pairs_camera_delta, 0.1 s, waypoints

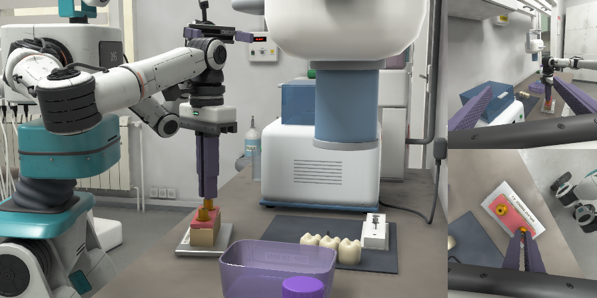R -30 81 1123, 1 99 17, -57 -14 81, 9. L 1 -290 1509, 28 23 -93, -96 -1 -29, 128. Base. Camera 1203, -1 -99 -17

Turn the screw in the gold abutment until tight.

R: position x=+0 y=+0 z=+0 rotation rx=+0.0 ry=+0.4 rz=+0.1 grip=-9 | L: position x=+0 y=+0 z=+0 | base forward=+0 left=+0 turn_left=+0.0
